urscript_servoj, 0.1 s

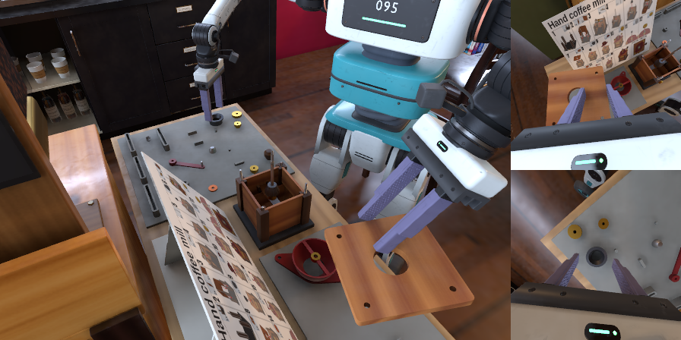R joints 93 110 -116 122 -104 71 -95, 242 -486 838, 0 -1 -100, 94 34 0, 82. L joints 87 52 -74 96 -92 74 -1, 578 204 1050, 38 -33 -87, -69 -72 -3, 51. Torso joints 386. Base. Camera 933 272 1455, -57 -48 -66, -62 78 -3
servoj([1.6280, 1.9122, -2.0260, 2.1328, -1.8184, 1.2448, -1.6521]) # right
rq_move(92) # right
servoj([1.5144, 0.9114, -1.2921, 1.6759, -1.6042, 1.2859, -0.0103]) # left
rq_move(153) # left
set_torso([0.386])
set_base([0.000, 0.000, 0.0000])

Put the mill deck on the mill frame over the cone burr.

servoj([1.6280, 1.9129, -2.0259, 2.1328, -1.8180, 1.2442, -1.6530]) # right
servoj([1.5827, 0.8526, -1.2555, 1.6456, -1.5169, 1.3912, -0.0894]) # left
rq_move(173) # left
set_base([0.000, 0.000, -0.0003])
